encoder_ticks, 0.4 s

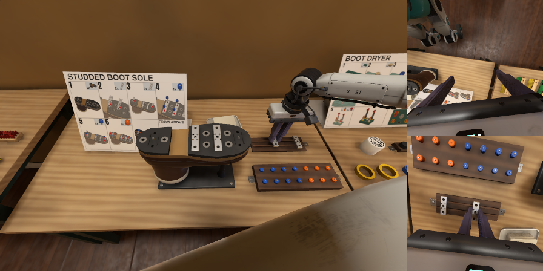R joints 76 69 -97 94 -97 70 -137, 439 -417 769, 0 0 -100, 28 96 0, 17. L joints -10 119 26 109 122 -93 29, 366 380 1088, 0 0 -100, 0 100 0, 128. Torso joints 343. Base. Head -18 52. Camera 142 -24 1304, 59 -19 -79, -31 -95 0
2914,2830,939,3113,946,2842,487,17,1936,3401,2340,3283,3430,986,2373,128,343,0,0,2048,1843,2639

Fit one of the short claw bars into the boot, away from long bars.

3008,2855,1006,3193,989,2999,529,0,1936,3401,2340,3282,3430,986,2373,128,342,0,0,2048,1844,2639
